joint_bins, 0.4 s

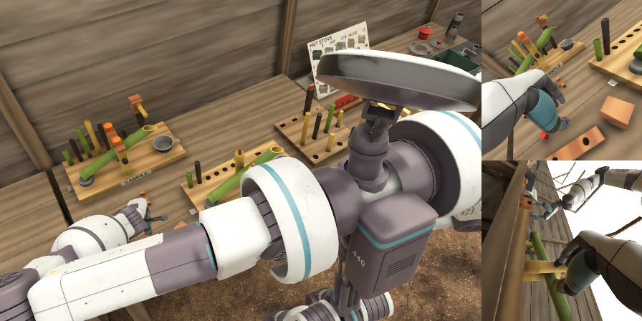R joints 5 43 -59 117 -133 -37 82, 393 6 901, 98 18 2, -17 85 50, 44, tips 22 26 153, 30 90 154, 6 91 155. L joints 18 91 -51 122 19 -27 75, 446 451 856, 1 -8 -100, -100 4 -1, 36, tips 21 -30 153, 30 -86 155, 6 -86 154. Torso joints 551. Base. Camera -297 423 1985, 60 -26 -76, -39 -92 1

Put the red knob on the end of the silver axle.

128 128 128 128 128 128 128 95 128 128 128 128 128 128 128 128 128 122 136 124 102 129 159 115 77 128 128 128 128 128 128 128 128 128 128 128 128 128
